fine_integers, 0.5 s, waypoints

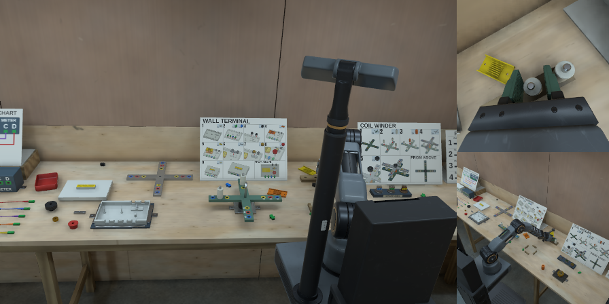R 704 -210 45, 73 -36 -59, -44 -90 0, 38. Base. Camera -862 573 978, 88 -16 -45, -17 -99 4
70448,-21016,4470,25606,-5993,13066,3779,0,0,0

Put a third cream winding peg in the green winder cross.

70416,-20991,4495,25606,-5991,13070,1379,1,0,0
